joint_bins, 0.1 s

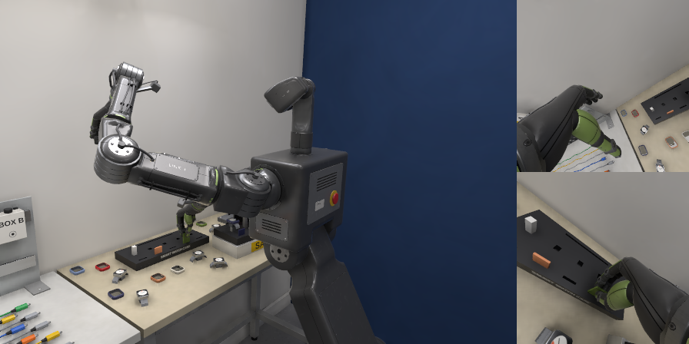R joints 76 17 -95 95 -143 80 -91, 525 -7 69, 2 -2 -100, 100 -6 3, 1, tips 15 38 124, 24 53 125, 6 54 125, -10 43 56, -22 42 50. L joints 117 53 -73 91 84 -99 37, 498 291 462, 0 0 -100, -100 0 0, 96, tips 15 12 123, 21 -106 124, 4 -106 125, -13 -107 122, -28 -104 102. Torso joints 473. Base. Camera -532 947 657, 58 -78 -23, -80 -60 3

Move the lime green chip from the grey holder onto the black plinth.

128 128 128 128 128 128 128 0 128 128 128 128 128 128 128 128 128 128 128 128 128 128 128 128 128 128 128 128 128 128 255 128 128 128 128 128 128 128 128 128 128 128 128 128 128 128 128 128 128 128
